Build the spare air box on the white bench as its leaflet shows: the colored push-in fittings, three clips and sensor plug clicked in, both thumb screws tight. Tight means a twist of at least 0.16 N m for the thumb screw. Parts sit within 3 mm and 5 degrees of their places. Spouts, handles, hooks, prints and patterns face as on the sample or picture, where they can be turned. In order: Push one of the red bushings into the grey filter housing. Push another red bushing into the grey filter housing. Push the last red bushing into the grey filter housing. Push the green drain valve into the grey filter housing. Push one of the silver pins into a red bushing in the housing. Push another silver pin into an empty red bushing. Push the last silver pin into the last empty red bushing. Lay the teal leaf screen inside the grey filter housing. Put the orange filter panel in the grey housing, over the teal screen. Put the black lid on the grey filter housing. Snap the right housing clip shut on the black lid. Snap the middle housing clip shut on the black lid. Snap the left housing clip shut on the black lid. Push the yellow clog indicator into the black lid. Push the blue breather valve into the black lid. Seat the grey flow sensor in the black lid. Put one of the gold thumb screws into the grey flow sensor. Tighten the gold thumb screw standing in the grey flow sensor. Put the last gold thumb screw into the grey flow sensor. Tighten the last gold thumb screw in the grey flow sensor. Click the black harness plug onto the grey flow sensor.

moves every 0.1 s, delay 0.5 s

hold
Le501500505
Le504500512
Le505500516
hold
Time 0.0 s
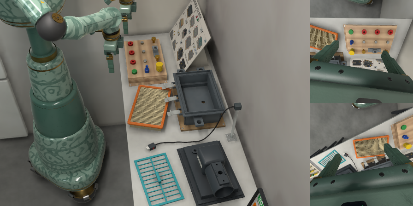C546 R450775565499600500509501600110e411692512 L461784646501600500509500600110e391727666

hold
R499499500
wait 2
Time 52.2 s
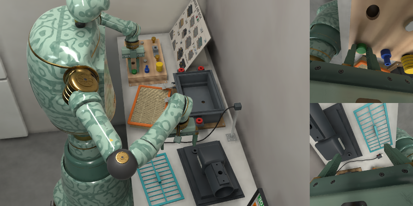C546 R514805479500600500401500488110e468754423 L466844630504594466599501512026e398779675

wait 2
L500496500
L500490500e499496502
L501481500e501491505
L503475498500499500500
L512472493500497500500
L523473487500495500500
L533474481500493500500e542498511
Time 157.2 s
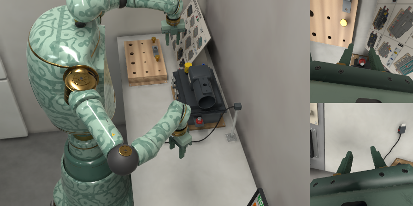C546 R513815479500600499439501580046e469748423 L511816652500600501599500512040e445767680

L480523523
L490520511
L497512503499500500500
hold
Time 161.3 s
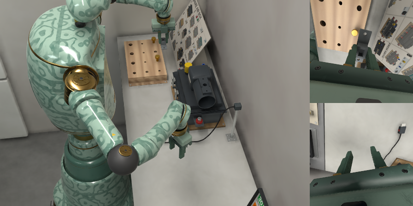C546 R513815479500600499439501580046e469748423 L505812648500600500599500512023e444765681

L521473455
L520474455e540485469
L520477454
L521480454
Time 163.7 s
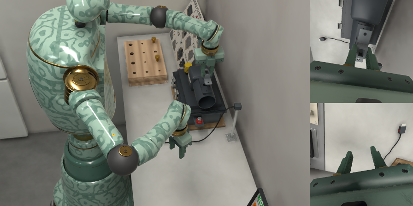C546 R513815479500600499439501580046e469749423 L547785558500600501599499513023e499748609

L499513500
L499512500
L499509500
L500506500
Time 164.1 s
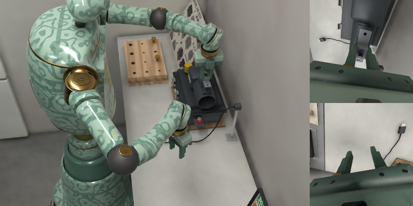C546 R513815479500600499439501580046e469749423 L546790558499600500599501513023e499752609

hold
L499501500
hold
hold
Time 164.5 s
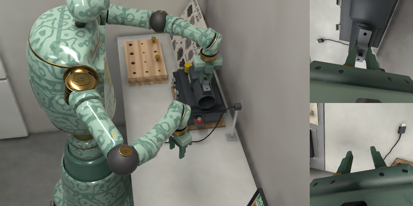C546 R513815479500600499439501580046e469749423 L546796558500600501599500512023e498755610

L499501500500500500511
hold
hold
hold
hold
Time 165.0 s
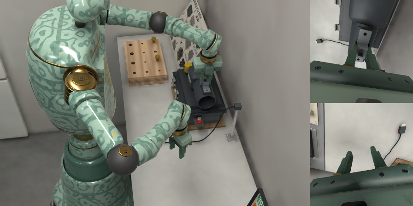C546 R513815479500600499439501580046e469749423 L546796558500600500599500513023e498755610

hold
L500495500
L500489500
L499481502
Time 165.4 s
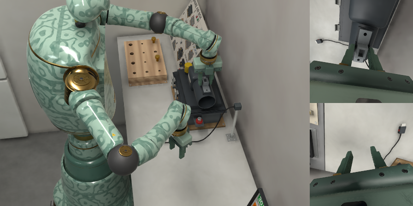C546 R513815479500600499439501580046e469749423 L546797558500600500599500513034e498756610

L497476505501499500506
L491481515
L486491527500498500500
L480503539499497500500e493509547
L476511547500497501500e488514553
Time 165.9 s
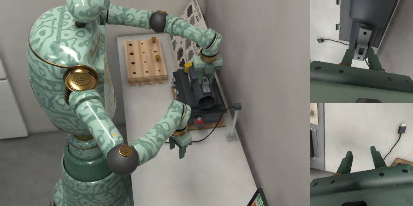C546 R513815479500600499439501580046e469749423 L546791558500600500599500513034e499753610

L474514549500497501500e483514555
L473515549500496501500e479513553
L473515550500496500500e475513551
L473517550500496501500e471513548
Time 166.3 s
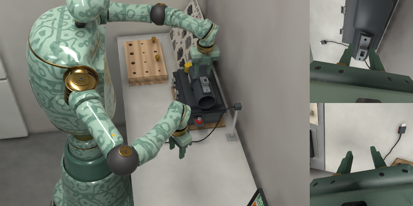C546 R513815479500600499439501580046e469748423 L541788568500600501599500515040e498751623

L473519549500496501500e468513544
L474520548501496501500e465513541
L474521548501497500500
L475522547500497500500
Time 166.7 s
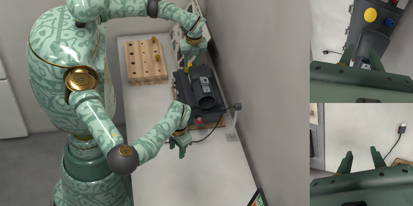C546 R513815479500600499439501580046e469748423 L530794588501600500598499520040e490757645

L475524547500496501500
L476525545500496501500
L476526545500496500500
L476527545501496500500
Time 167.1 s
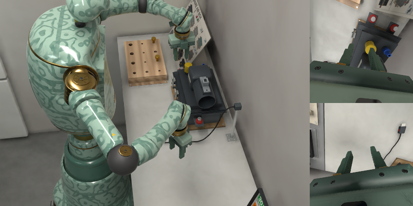C546 R513815479500600499439501580046e469748423 L519804611501600500597499526040e475763663

L476527544501497500500
L476527544500497500500
L476527544500497500500
L477526541500496500500
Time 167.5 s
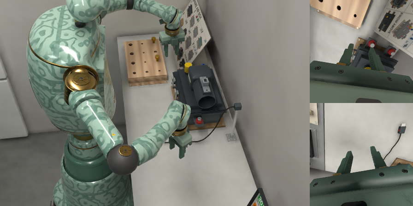C546 R513815479500600499439501580046e469748423 L509815630500600500595500532040e457766676

L484524529
L492520514
L498512505
hold
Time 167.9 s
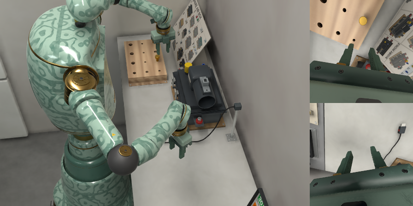C546 R513815479500600499439501580046e469748423 L500825646500600500594500535040e439763684

L499500500
hold
L500500499
L500502499
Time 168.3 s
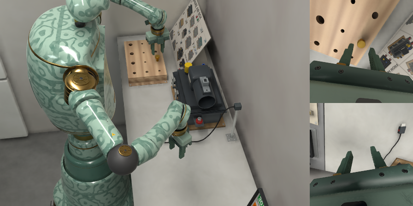C546 R513815479500600499439501580046e469748423 L496833654500600500593500537040e433761685

L500506500
L499510500
L499513500500499500500
L499511500
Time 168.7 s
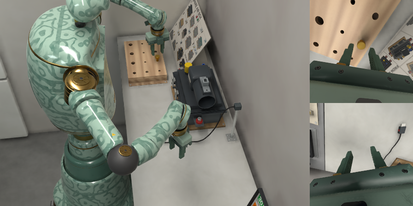C546 R513815479500600499439501580046e469748423 L496833654500600500593500537040e433761685

L499508500
hold
hold
hold
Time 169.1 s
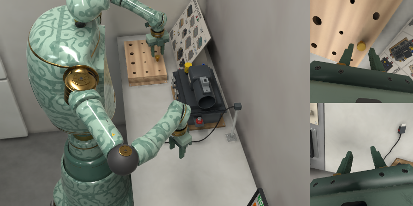C546 R513815479500600499439501580046e469748423 L496838654500600500592500538040e433763685

L500500500501500500460
hold
L500500499500500500500
hold
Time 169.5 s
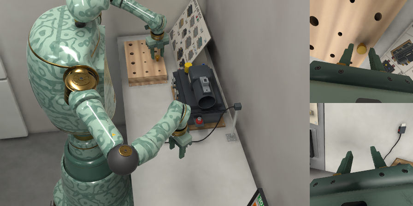C546 R513815479500600499439501580046e469748423 L496839654500600500592500538040e433764685

hold
hold
L499495500
L500489500
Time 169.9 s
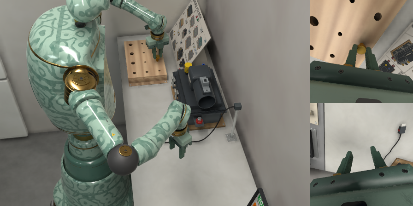C546 R513815479500600499439501580046e469748423 L496840654500600501592500538022e434764684

L501479499
L502472495
L506470484
L511472472
L516475462500499500500
L519476456
